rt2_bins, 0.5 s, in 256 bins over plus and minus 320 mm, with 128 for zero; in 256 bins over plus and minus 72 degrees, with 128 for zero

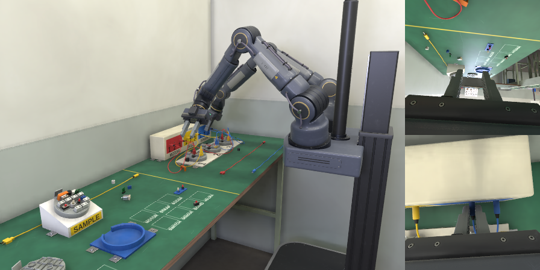R 669 -144 80, 43 0 -90, 0 -100 0, 10. L 509 322 168, -2 77 -64, -100 -3 0, 34. Base. Camera -165 1402 483, 47 -85 -24, -87 -49 -1

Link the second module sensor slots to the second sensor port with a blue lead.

0 124 128 127 128 128 128 255 128 128 128 128 128 128 177 128 128 128
